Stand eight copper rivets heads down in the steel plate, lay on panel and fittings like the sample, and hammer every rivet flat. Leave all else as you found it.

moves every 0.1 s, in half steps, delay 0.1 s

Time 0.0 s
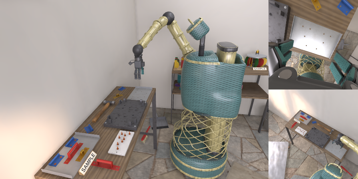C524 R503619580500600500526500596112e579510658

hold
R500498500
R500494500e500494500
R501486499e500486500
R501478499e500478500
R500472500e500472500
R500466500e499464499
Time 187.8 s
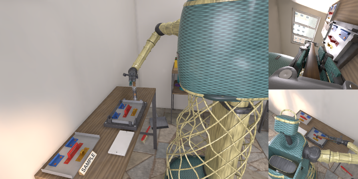C524 R486628555498514401501599514025e559533653

R504466490491500498500e525494508
R505402483480500501500e549480517
R505386486473500503500
R499382492465500501500
R497400497466500499500
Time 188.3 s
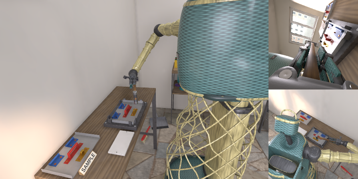C524 R487624554498505400501600505025e560534653

R497440500476500500500
R500526506503500500500
R502668513552500498500
R503724518569500497500
R502600504524500497500e470510492
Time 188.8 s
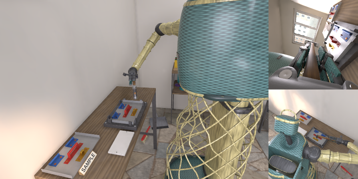C524 R486627555498513401501599513025e560533653

R505476491491500498500e525498508
R505406483480500501500
R503386487475500502500
R497380492467500501500
R498398496465500501500
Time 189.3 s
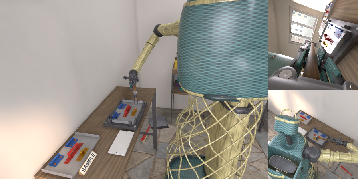C524 R487624554498505400501600505025e559534653

R500436497475500502500
R502514504500500500500
R502654513547500499500
R501728520569500497500
R502616507530500497500e465510491
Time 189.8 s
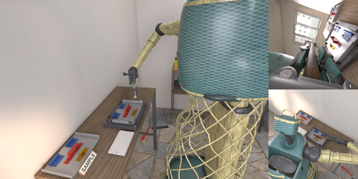C524 R486625555498511401500599511025e560533653

R504484493493500496500e516496506
R505412483482500500500e545480516
R503386484475500502500
R498380490466500502500
R497394495465500501500
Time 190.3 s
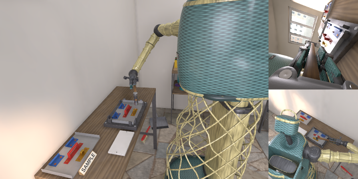C524 R487625554498506400501600506025e560534653

R499434499473500500500
R500498506493500499500
R502640513540500498500
R503734518574500498500
R502636507537500498500e461512490
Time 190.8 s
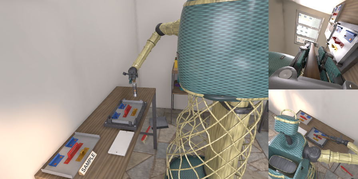C524 R486623555498508400501600508025e560533653

R502498494501500499500
R504462490503500500500
R504476493
hold
hold
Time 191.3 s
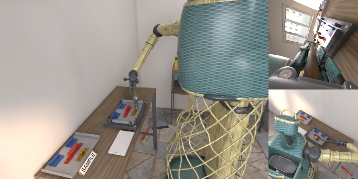C524 R486634555498517401501599517026e556535652

R497456495492500501500
R495408488477500501500
R495376488460500502500
R501392493457500500500
R500432497472500499500
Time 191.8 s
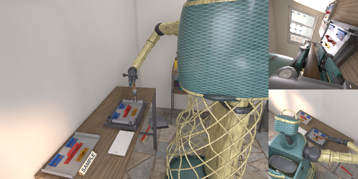C524 R486619553498506400500600506025e562532653

R499490501493500499500
R501624511537500498500
R503732521569500497500e429522480
R502650513540500498500
R504508496494500498500
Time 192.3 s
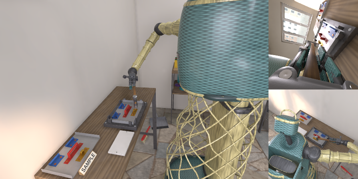C524 R485635555498524403500597524028e557533652

R502460491494500500500
R502474494
R500490497
hold
R500494500497502500500
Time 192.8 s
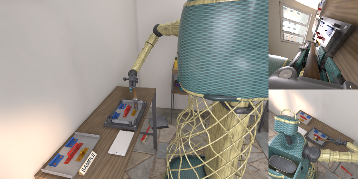C524 R486634554499520402501598520025e556534652

R501454496483502501500
R497404492467502501500
R481388507457500500500
R462412528465500501500
R445446544477500501500
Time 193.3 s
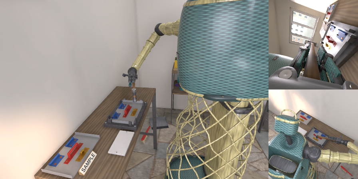C524 R484619554498504400501600504025e561533653

R439468550484500500500
R460480534
R484500512496502499500
R501618508534502498500
R505734518572500497500e436522478
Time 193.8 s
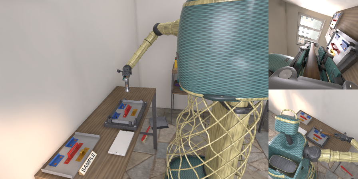C524 R473612564498497400500600497025e557532652

R502660513547498499500
R502506494494498498500
R505420486479500500500
R503390484475500502500
R501380487469500502500
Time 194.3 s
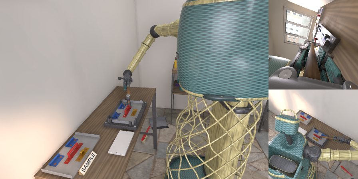C524 R473633565498514401502599514026e550535650

R498390493465500501500
R499424499472500502500
R500478503489500501500
R502616513534500498500
R504736522572500497500e436522478
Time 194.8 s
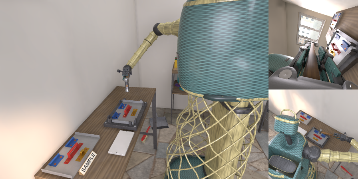C524 R473612564498497400500600497025e557532652

R504658511
R502504491494500498500
R502420483482500500500
R502388483475500502500
R499382489469500502500
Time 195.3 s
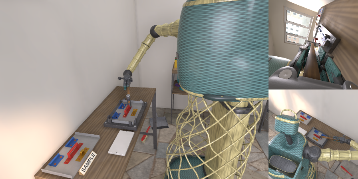C524 R473632565498514401502599514026e550535650

R500390494465500501500
R499426499472500502500
R501480501489500501500
R502616510534500498500e471512490
R503734521571500496500e436520478
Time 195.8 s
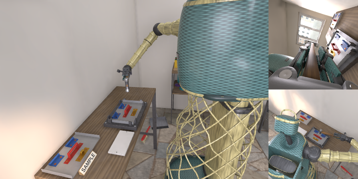C524 R473612564498497400500600497025e557532652

R502660513542500497500e449522482
R502508494494500498500e499508499
R505420483480500501500
R503390481476500503500
R499380486469500502500
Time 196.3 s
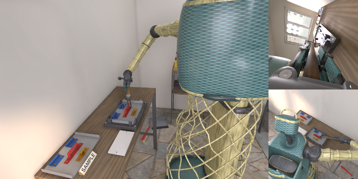C524 R473633565498513401502599513026e550536650

R498388493465500501500
R499426499470500500500
R500482503489500501500
R502616513534500498500
R503734521575500497500e441520480
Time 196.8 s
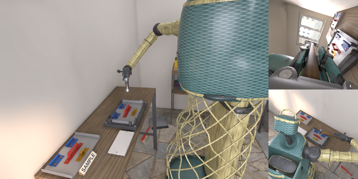C524 R473612564498495400500600495025e557532652

R502656513545500497500e455516484
R504512493496500499500e494508498
R505462488494500500500e522490509
R504476493504500501500
hold
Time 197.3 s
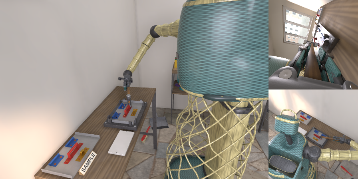C524 R473635565498516401501599516026e550536650

hold
R497458500489500501500
R496412502472500502500
R496376502456500501500
R501388499455500500500
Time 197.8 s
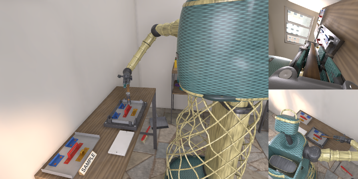C524 R472626566498511401500599511025e553534651

R500430497472502499500
R499490499493500499500
R501624508537500498500
R502732515571498498500e435522477
R503652508542500497500
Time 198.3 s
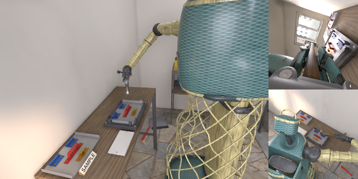C524 R472622566498507400501600507025e554533651

R504506493497500497500
R505422486483500501500
R503390487475500502500
R499380492466500502500
R497384497462502501500
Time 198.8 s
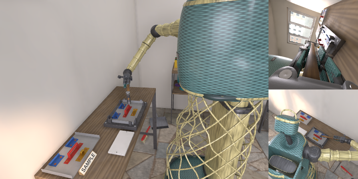C524 R473627566498508400501600508026e552535650

R499422501472500502500
R500476503489500501500
R502608507531500498500
R502732513571500496500e441518480
R503672508548498497500e454520483
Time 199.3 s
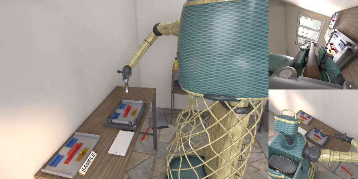C524 R472620566497504400500600504025e555533651

R502514494496500499500
R505428488483502501500
R503390487475500502500
R501378490466500502500
R498382496462500501500
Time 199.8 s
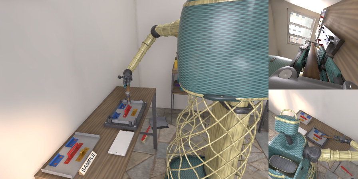C524 R473627566498508400502600508026e552535651

R499418501470500500500
R499468501
R500596506527500500500
R502728513569500497500e441518480
R504684511554498497500e454518483
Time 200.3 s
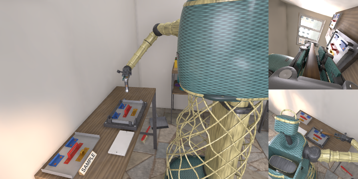C524 R472619566497502400500600502025e555533652

R504522496497498497500
R505434488482500500500
R502392486475500502500
R501380490469500502500
R498380496462500501500
